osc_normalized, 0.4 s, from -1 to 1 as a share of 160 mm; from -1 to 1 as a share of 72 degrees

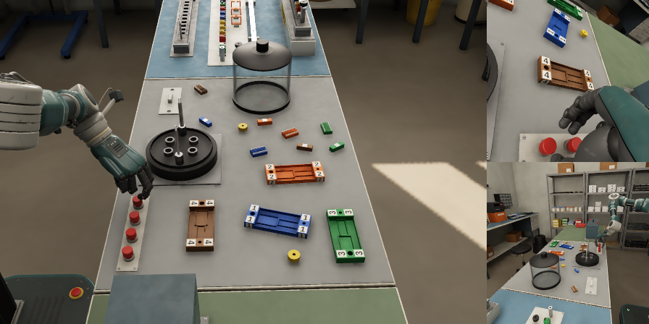R 453 -99 62, 0 -1 -100, 87 -49 0, 31, tips 15 24 125, 23 70 125, 6 70 125, -10 40 66, -21 39 60. Base. Camera 689 -923 832, 1 76 -65, 100 -1 0

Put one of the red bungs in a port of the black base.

[-0.003, 0.005, -0.028, 0.000, 0.000, 0.000, 0.34, 0.000, 0.000, 0.000, 0.000, 0.000, 0.000, 0.000, 0.000, 0.000, 0.000, 0.000, 0.000, 0.000, 0.000, 0.000, 0.000, 0.000, 0.000]
